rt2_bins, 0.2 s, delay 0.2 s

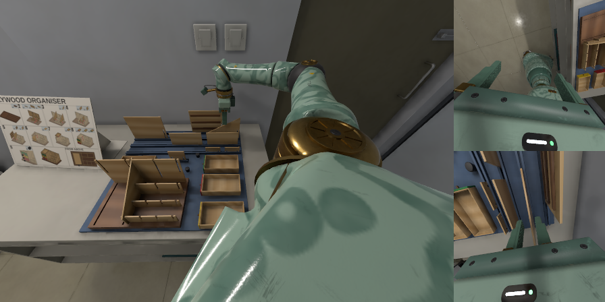R 405 -596 132, 0 1 -100, 50 -86 -1, 24. L 402 218 361, 0 0 -100, 0 -100 0, 110. Base. Head -62 46. Camera 109 -72 543, 33 -61 -72, -88 -48 0

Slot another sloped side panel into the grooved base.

0 128 128 127 128 128 128 199 128 128 128 128 128 128 0 128 128 128 128 128
